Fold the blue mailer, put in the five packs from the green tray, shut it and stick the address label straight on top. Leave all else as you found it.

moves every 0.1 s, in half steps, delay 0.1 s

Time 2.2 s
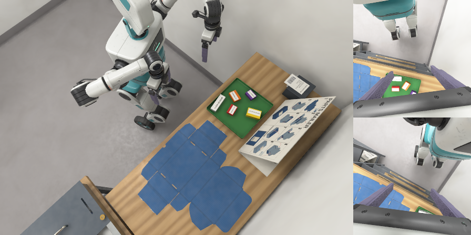C569 R461752384500600500541500591128e393691354 L522744438500600500541500591128e504690510

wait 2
R500498497500504500500
R499498493501508499500
R496496487502512496500
R495494483502516496500
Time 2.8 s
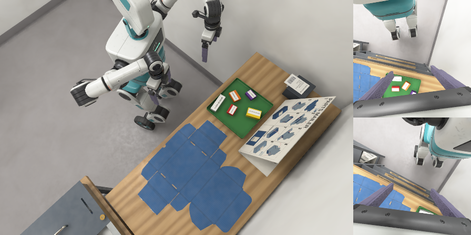C569 R461752384501600500544499590128e392691353 L522744438500600500541500591128e504690510

R496492479503522494500e476506498
R495490474506528495500e469508499
R492490471506530495500e466514496
R490492469507534493500e465520495
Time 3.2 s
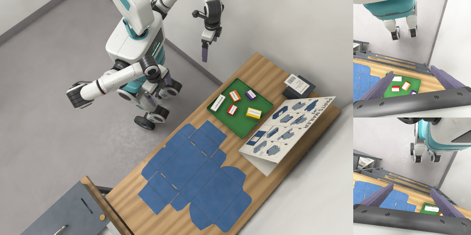C569 R460750379505600503558495581128e387693353 L522744438500600500541500591128e504690510

R487492466509538492500e461524493
R486492464510542493500e459526492
R486494464513544493500e459530492
R484496463516546493500e458536490
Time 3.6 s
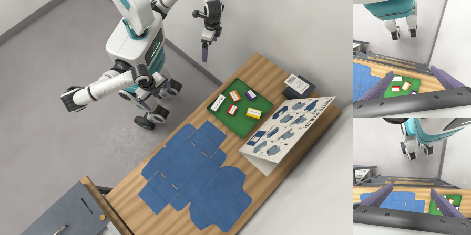C569 R457748372512599508578486560128e378699351 L522744438500600500541500591128e504690510

R484498463519548494500e459542489
R486502464521548494500e462548486
R485506467526548495500e467552485
R487510471528548498500
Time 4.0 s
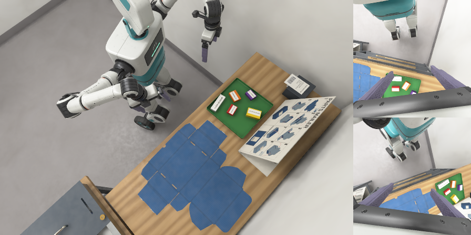C569 R454748363522596516593474525128e369709348 L522744438500600500541500591128e504690510

R492516477530546500500
R496518481531544501500
R500520486534544504500e492564480
R507524493535540508500e505562476
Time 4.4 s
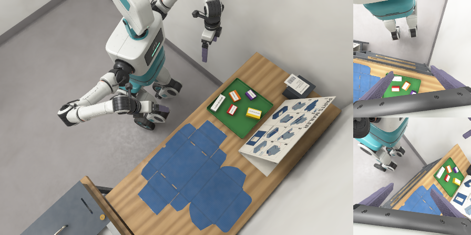C569 R452751358532590529595472484128e363722344 L522744438500600500541500591128e504690510

R514526500535536511500e515560475
R520526506535534514500e521560475
R524524513533530518500e532558473
R528524521530526521500e542550472
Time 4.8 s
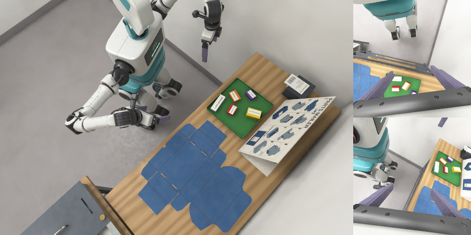C569 R455756358536583543586488451128e365736339 L522744438500600500541500591128e504690510

R533522527529524522500e550544475
R536518532526522525500e559540475
R537518537522520529500e564524478 Le501498501
R538514538515518533500e567506481 Le501502501
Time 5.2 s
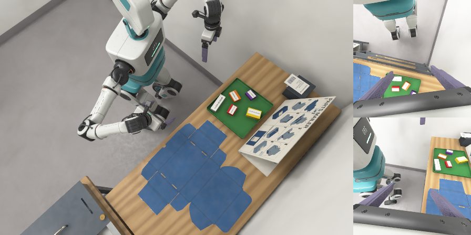C569 R462761364531577555575515436128e377747333 L522744438500600500541500591128e504690510

R541512544510520537500e577498480
R540512548504520540500e580486486 Le501498501
R534510542499518537500e571476491 Le501502501
R527506535493520534500e565470496
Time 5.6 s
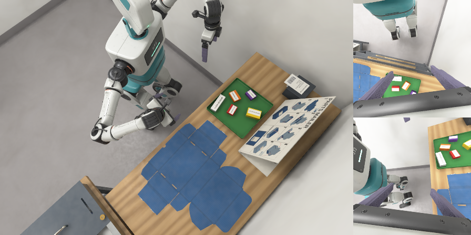C569 R470764373518579558559539429128e392746329 L522744438500600500541500591128e504690510

R523508530488522534500e562456502
R520508525481524532500e555450506
R518504516476528530500e552442512
R514504506472530529500e545438516
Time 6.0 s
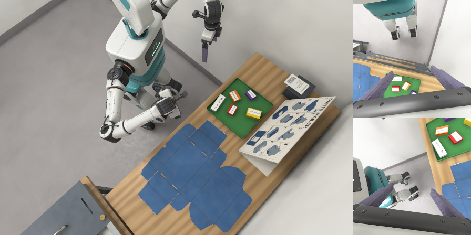C569 R476766379505588548534544417128e406737329 L522744438500600500541500591128e504691510

R510506496469532526500e538438520
R508506485465534522500e529438522
R505502473463534519500e522434526
R500500462460534516500e516436529
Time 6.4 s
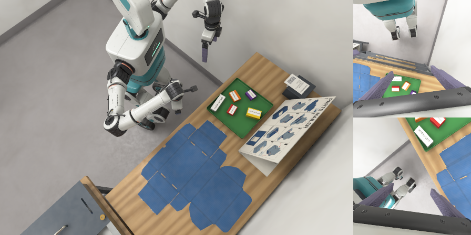C569 R478767379495596526504526404128e415723333 L522744438500600500541500591128e504691509

R496498452459534511500e512440530
R493492446460534510500e506444530
R491488440459532509500e503448530
R489484439459530506500e500452530
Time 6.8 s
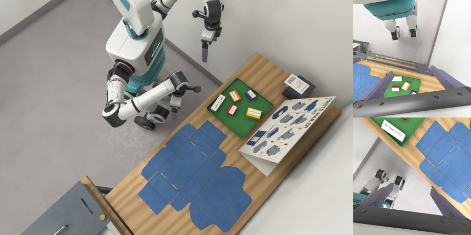C569 R478766369488599498476495403128e418710340 L522744438500600500541500591128e504690510

R485480440463528504500e496458528
R482476443466526502500e493462528
R483474447469524502500e494466525
R483474453472522502500e495470524
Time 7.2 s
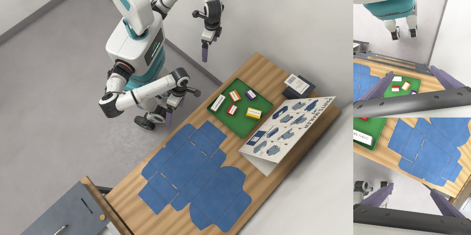C569 R474762355481595473456468416128e417700346 L522744438500600500541500591128e504691510

R484476457473520501500e495474521
R484476463477516499500e492478518
R487478471483514499500e492482515
R488482478486510500500e495488513
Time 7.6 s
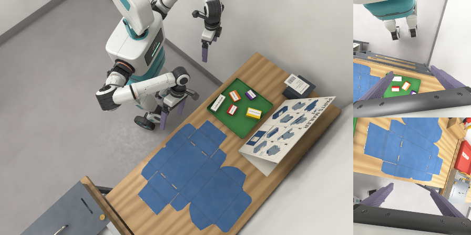C569 R471756346475588459445452432128e416695351 L522744438500600500541500591128e504690510

R491488484489508500500e497490508
R495494491493504501500
R499498496497502500500
hold
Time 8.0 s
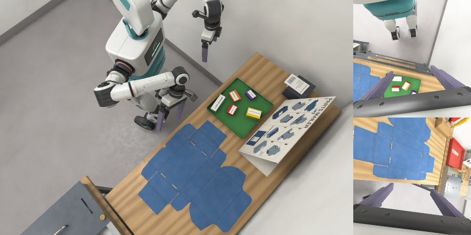C569 R469753342473584453440447440128e415692353 L522744438500600500541500591128e504690510

hold
hold
R500492500 L500492500
R500478500e500480503 L500478500e497480500
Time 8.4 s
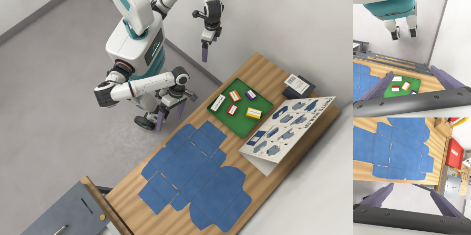C569 R469753342473584453440447440128e415692352 L522744438500600500541500591128e504690510

R500464500e501464501 L500466500e497462500
R499462501e501458499 L500462500e500456500
R500470500e501466499 L500470500e501466501
R500484500e501482499 L500484500e501482501
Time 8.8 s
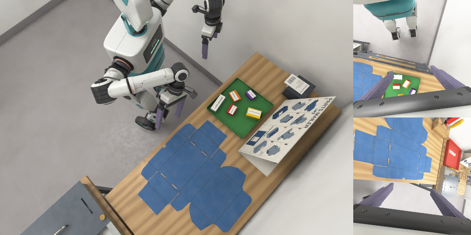C569 R469745342473584453440447440128e415686353 L522736438500600500541500591128e504684509

hold
hold
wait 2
B500500499
B500500494
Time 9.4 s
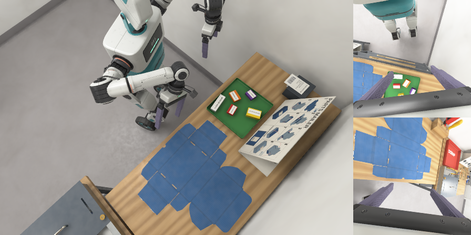C569 R469744342473584453440447440128e415684353 L522735438500600500541500591128e504682510

B500500487
B500500479
B500500471
L500500497 B500500463
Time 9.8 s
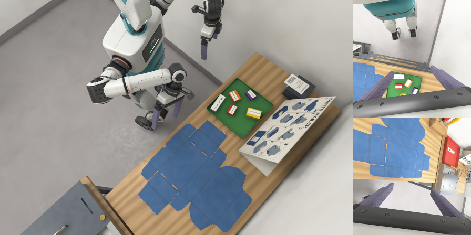C569 R464744340471584454438447442128e411684353 L521735434500600500545500590128e506682506

R499500499 B500500457
B500500451
B500500444
B500500438
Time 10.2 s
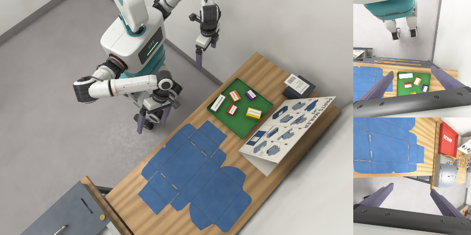C569 R447744335465584458431447451128e396684354 L516735420500600500556500583128e510682494

R497500500 B500500434
B500500430
B500500426
R500500500 L499500499 B500500423
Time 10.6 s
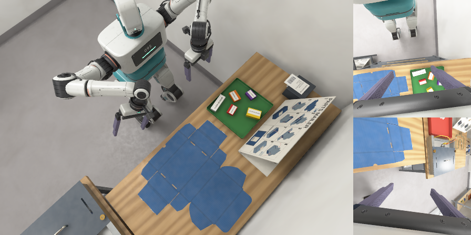C569 R419744331458584466422447466128e373684361 L505735401500600500572500570128e514682474

B500500421
B500500420
B500500419
B500500419
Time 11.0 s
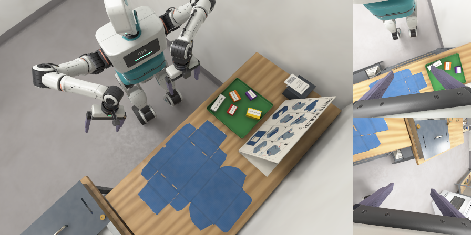C569 R387744334451584478416447486128e349684374 L486735381500600500586500550128e513682450

B500500420
B500500422
B500500424
B500500427
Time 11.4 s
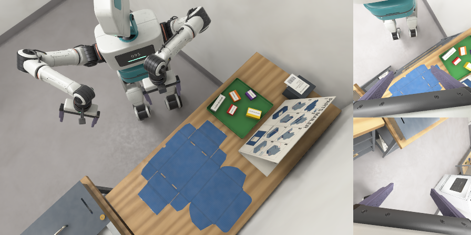C569 R355744345447584490415447507128e328684393 L463735366500600500596500528128e506682426

B500500430
L501500501 B500500435
B500500440
B500500446
